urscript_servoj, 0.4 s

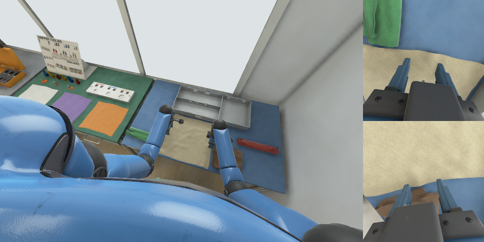R joints -20 12 78 0 -90 -67, 481 -71 44, 0 -1 -100, 100 -5 0, 54. L joints 2 9 82 0 -91 86, 490 231 42, 0 0 -100, 100 -3 0, 54. Torso joints 808. Base. Camera 95 20 897, 49 15 -86, 29 -96 0
servoj([-0.3481, 0.2030, 1.3694, -0.0041, -1.5787, -1.1754]) # right
rq_move(110) # right
servoj([0.0381, 0.1559, 1.4264, -0.0003, -1.5862, 1.4981]) # left
rq_move(110) # left
set_torso([0.808])
set_base([0.000, 0.000, 0.0000])

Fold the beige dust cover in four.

servoj([-0.3503, 0.2282, 1.2664, -0.0042, -1.5000, -1.1879]) # right
servoj([0.0335, 0.1754, 1.3358, -0.0018, -1.5076, 1.5067]) # left
set_base([0.000, 0.000, 0.0001])
